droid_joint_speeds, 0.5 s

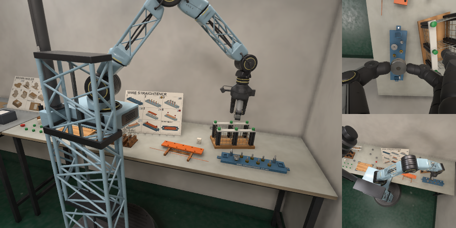R joints 72 33 11 100 -8 48 -64, 359 -600 258, 0 0 -100, 99 12 0, 29, tips 0 -28 158, 30 99 175, 0 24 160, -30 95 176. Torso joints 576. Base. Camera -694 -687 653, 85 38 -36, 41 -91 2

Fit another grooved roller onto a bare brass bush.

[0.05, 0.42, -0.06, -0.28, -0.04, -0.14, -0.11, 0.91, 0.000, 0.000, 0.000, 0.000, 0.000, 0.000, 0.000, 0.000, 0.000, 0.000, 0.000, 0.000, 0.000, 0.000, 0.000, 0.000]
